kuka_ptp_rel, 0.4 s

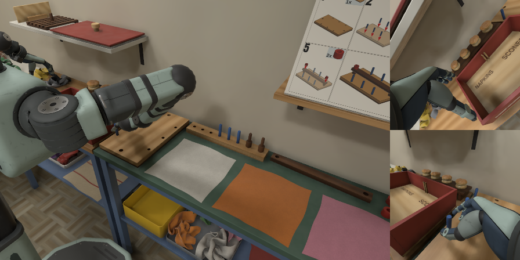R joints 98 24 38 119 -17 31 -29, 411 49 73, -16 68 -71, 97 25 2, 26, tips 13 13 105, 13 66 106, 5 37 62, -8 34 55. L joints 147 9 -66 131 -57 1 -45, 361 423 208, 0 0 -100, -100 0 0, 81, tips 13 10 103, 18 -89 104, 3 -89 105, -11 -90 102. Torso joints 722. Base. Camera -165 -699 694, 69 44 -58, 55 -84 2

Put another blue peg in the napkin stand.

R: PTP_REL {A1 1.41, A2 0.26, A3 0.22, A4 0.84, A5 0.98, A6 -0.08, A7 1.11}
R: GRIP(25.6)
